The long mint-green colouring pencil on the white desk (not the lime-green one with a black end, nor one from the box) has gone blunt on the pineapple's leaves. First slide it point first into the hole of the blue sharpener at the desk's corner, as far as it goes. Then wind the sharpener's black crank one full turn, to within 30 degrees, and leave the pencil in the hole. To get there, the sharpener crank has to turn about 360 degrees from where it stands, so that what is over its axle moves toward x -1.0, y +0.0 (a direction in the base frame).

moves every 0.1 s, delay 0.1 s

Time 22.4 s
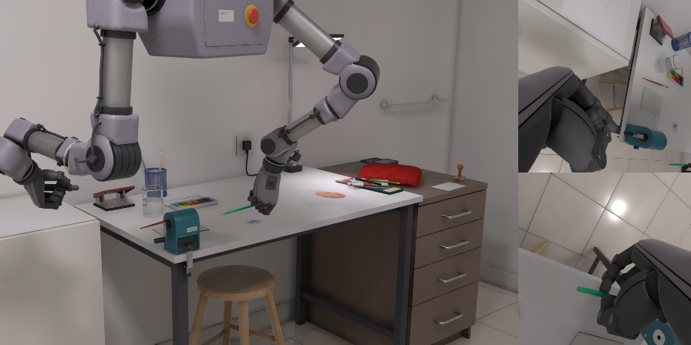C513 R498638746449558563513578439000t514544608i522558610m505545563r488543556l472541551e562539687 L383610674585526545550431447000t521456580i520453625m505456574r489460567l473462559e425573597

R486507510
R483508512498501502500
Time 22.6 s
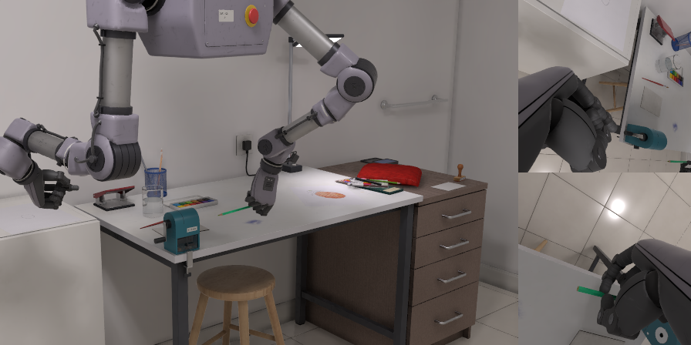C513 R495640748449558563512577438000t514544608i522558610m505545563r488543556l472541551e560542688 L383610674585526545550431447000t521456580i520453625m505456574r489460567l473462559e425573597

R481509513498501502500
R480509514498501502500
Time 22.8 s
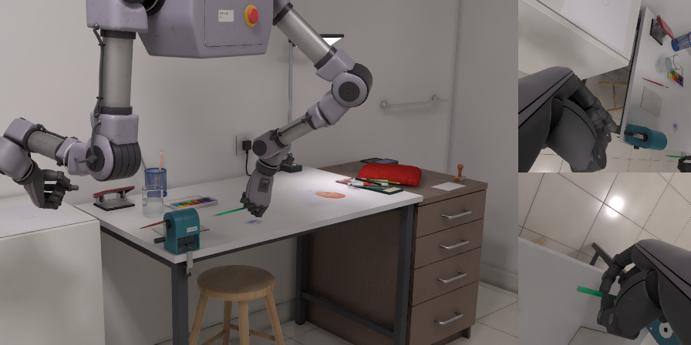C513 R491642750448559562510577437000t514544608i522558610m505545563r488543556l472541551e557546690 L383610674585526545550431447000t521456580i520453625m505456574r489460567l473462559e425573597

R480508512
R483507508499501501500
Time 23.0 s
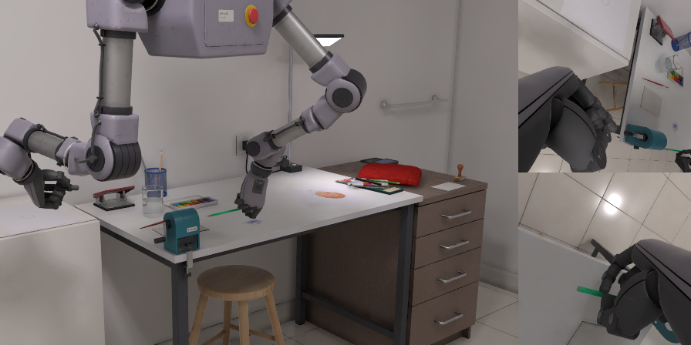C513 R487643753448558562509576436000t514544608i522558610m505545563r488543556l472541551e553549691 L383610674585526545550431447000t521456580i520453625m505456574r489460567l473462559e425573597

R485505503499501501500
R488503499
